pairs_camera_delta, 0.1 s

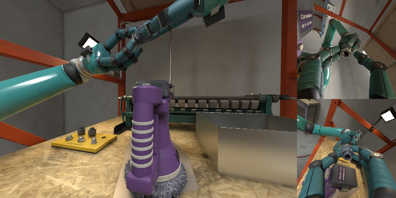R 1 -146 217, -87 27 42, 20 -58 79, 21, tips 0 -20 145, 12 18 146, -12 19 146. L -37 -137 236, 88 -24 -40, -9 -93 36, 35, tips 0 27 146, 12 -25 147, -12 -26 147. Base. Camera 1104, 0 -100 -1

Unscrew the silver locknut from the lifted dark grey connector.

R: position x=+0 y=-1 z=+0 rotation rx=-25.2 ry=+7.8 rz=+11.1 grip=-15 thumb thumb_x=+0 thumb_y=+24 thumb_z=-11 index index_x=+0 index_y=-20 index_z=-7 middle middle_x=+0 middle_y=-23 middle_z=-10 | L: position x=+0 y=+0 z=-2 rotation rx=+24.9 ry=-7.3 rz=-11.1 thumb thumb_x=+0 thumb_y=+1 thumb_z=-1 index index_x=+0 index_y=+0 index_z=+0 middle middle_x=+0 middle_y=+0 middle_z=+0 | base forward=+0 left=+0 turn_left=+0.0
